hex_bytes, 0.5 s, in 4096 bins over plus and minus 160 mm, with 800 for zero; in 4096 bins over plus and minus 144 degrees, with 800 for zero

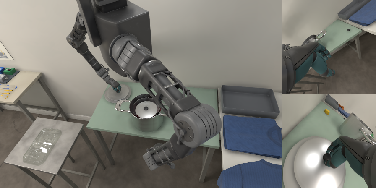R -340 1125 1178, 0 100 0, 88 0 -48, 23, tips 15 28 124, 24 68 125, 6 65 125, -10 40 61. L 11 953 448, 0 100 -2, -25 -2 -97, 47, tips 15 -16 124, 24 -78 125, 7 -78 125, -10 -41 66. Base. Camera 1171, -8 71 70, 99 11 0

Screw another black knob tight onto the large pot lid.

7F38048247FC801A75EA08027E381480881880A7F781980B80080F7CD80080080080080080082F800800800800800800800800800800800800800800800
